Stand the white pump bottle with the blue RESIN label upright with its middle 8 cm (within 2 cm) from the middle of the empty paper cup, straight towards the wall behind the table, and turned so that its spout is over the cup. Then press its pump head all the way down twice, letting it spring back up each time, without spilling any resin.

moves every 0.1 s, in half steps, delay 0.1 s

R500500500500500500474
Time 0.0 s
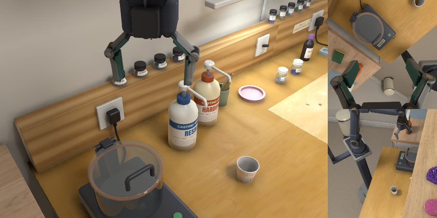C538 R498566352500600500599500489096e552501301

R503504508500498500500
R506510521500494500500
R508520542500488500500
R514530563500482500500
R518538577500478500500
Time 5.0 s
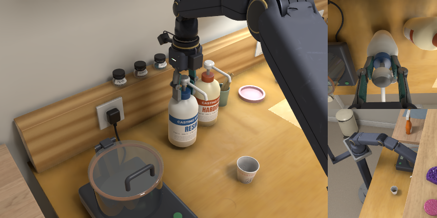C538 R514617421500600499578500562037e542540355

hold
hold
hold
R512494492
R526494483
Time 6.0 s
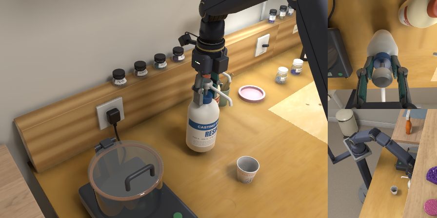C538 R532617410499600501578500562037e552525346

R569508454
R545520470
R523528486
R507526495
R501522498500500500519
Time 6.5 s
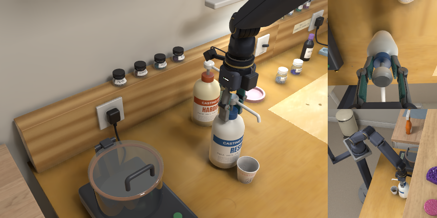C538 R543623403500600500578500562037e557522344

hold
hold
hold
hold
hold
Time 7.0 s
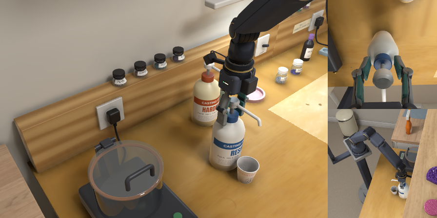C538 R543624403500600500578500562056e557522345

hold
hold
R500492500
R500478500
R500462500
R500450500
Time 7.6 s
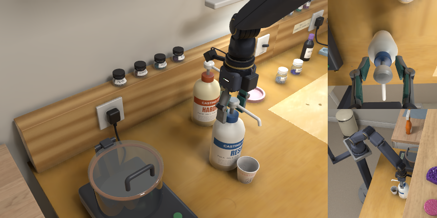C538 R543620403500600500578500562056e558520343

R500444500
R500446500498500499460
R500458500498500499460
R500474500500500500460
R499486502
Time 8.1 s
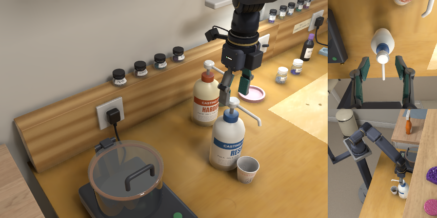C538 R543607403500600500578500562056e558516338

hold
R500500500500500500460
R500502500500500500460
R500502500500500500460
hold
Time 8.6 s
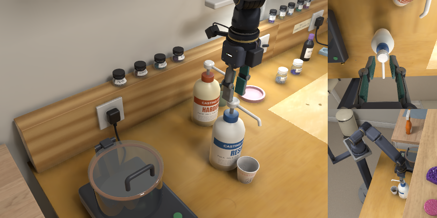C538 R543607403500600500578500562022e558516338

hold
hold
hold
hold
R500510500
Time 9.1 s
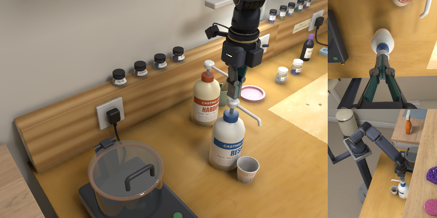C538 R543607403500600500578500562000e558516338

R500522500
R500526500
R500524500
R500524500
R500522500
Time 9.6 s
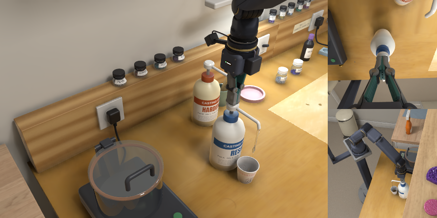C538 R543612403500600500578500562000e558518340

R500518500
R500516500
R500516500
R500516500
R500516500
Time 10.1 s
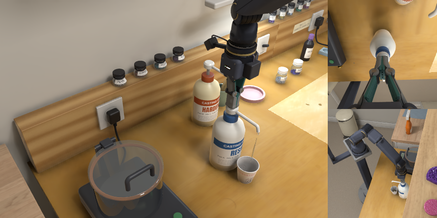C538 R543614403500600500578500562000e558519341

R500516500
hold
hold
hold
hold
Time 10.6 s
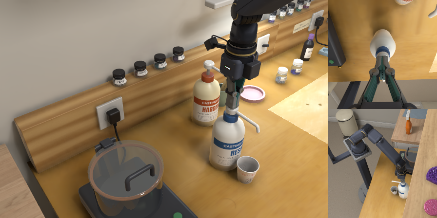C538 R543614403500600500578500562000e558519341

R500498500
R500478500
R500466500
R500464500
R500476500
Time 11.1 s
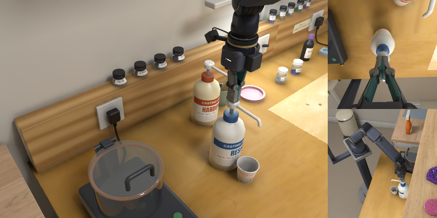C538 R543608403500600500578500562000e558516338

R500492500
R500512500
R500524500
R500526500
R500524500
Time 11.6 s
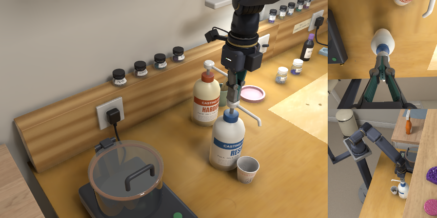C538 R543610403500600500578500562000e558517339

R500524500
R500522500
R500518500
R500516500
R500516500
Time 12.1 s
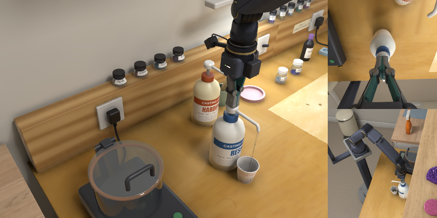C538 R543614403500600500578500562000e558518340

R500516500
R500516500
R500516500
hold
hold
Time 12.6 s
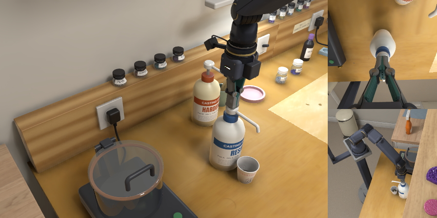C538 R543614403500600500578500562000e558519341

hold
hold
hold
hold
R500502500
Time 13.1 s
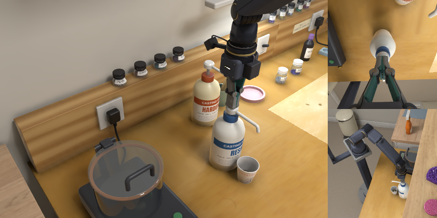C538 R543614403500600500578500562000e558519341

R500482500500500500540
R500450500500500500540
R503426497500500500540
R513410485500500500540
R525406469500500500540
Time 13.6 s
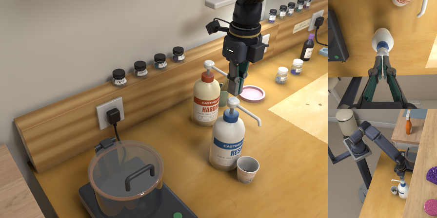C538 R544599401500600500578500562009e559513334

R534420455500500500540
R538438451500500500540
R533458460498500499540
R522474472497500500540
R512486486497500500536
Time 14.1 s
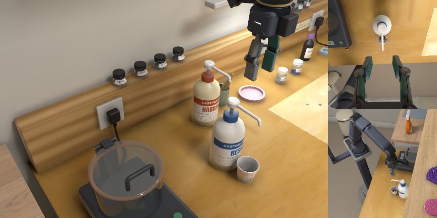C538 R553583391500600500578500562053e563505319

hold
R500500500500500500500
hold
hold
hold
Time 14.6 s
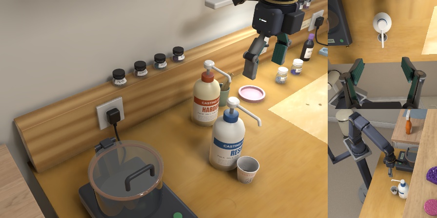C538 R553583390500600500578500562080e563505319

hold
hold
hold
hold
hold
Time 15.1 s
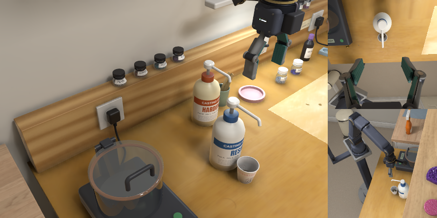C538 R553583390500600500578500562080e563505319

hold
hold
hold
hold
hold
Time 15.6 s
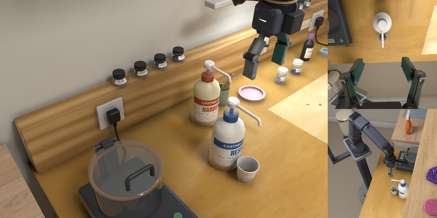C538 R553583390500600500578500562080e563505319

hold
hold
hold
hold
hold
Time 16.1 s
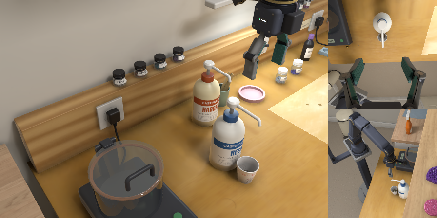C538 R553583390500600500578500562080e563505319

done
